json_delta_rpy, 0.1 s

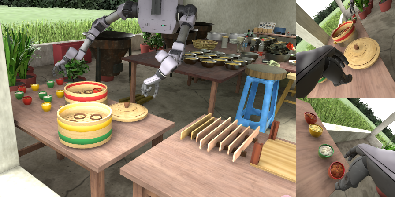R 147 -781 82, 0 0 -100, 18 -98 0, 81, tips 15 -1 124, 25 94 125, 5 95 125, -11 40 66, -27 38 59. L 557 129 188, -2 0 -100, -1 100 0, 32, tips 15 -23 124, 23 -71 125, 5 -70 125, -11 -40 66, -27 -38 59. Base. Camera 1967 550 711, -90 -28 -35, -31 95 5

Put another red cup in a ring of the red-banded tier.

{"right": {"position": {"x": 3.3, "y": 0.1, "z": -6.2}, "rotation": {"roll": 0.0, "pitch": 0.0, "yaw": 0.5}}}
